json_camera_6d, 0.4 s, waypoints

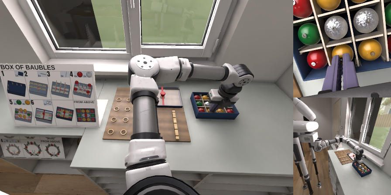R 332 57 654, -4 62 78, 100 6 1, 5. Base. Head 16 45. Camera 559, 0 -71 -71
{"arm": {"position": [0.332, 0.057, 0.654], "rotation": [0.037, -0.784, 0.620, 0.998, 0.056, 0.012], "gripper": 0.005}, "base": [0.000, 0.000, 0.000], "head": [0.279, 0.787]}

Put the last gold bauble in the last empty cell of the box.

{"arm": {"position": [0.332, 0.053, 0.651], "rotation": [0.037, -0.784, 0.619, 0.998, 0.056, 0.011], "gripper": 0.015}, "base": [0.000, 0.000, 0.000], "head": [0.279, 0.787]}
